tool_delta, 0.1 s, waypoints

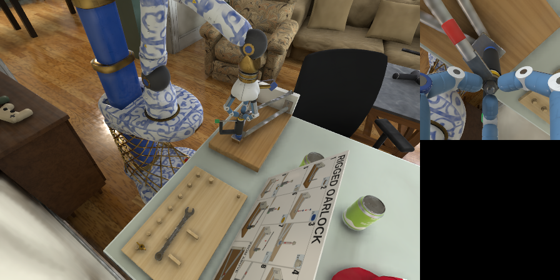R 121 492 569, 0 100 0, -38 1 -93, 21, tips 0 -18 132, 16 9 132, -15 9 132. Base. Camera 1407, 1 74 67, 100 -2 0

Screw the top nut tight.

R500500500500500441501t500500500i501500500m499501500 B501500500
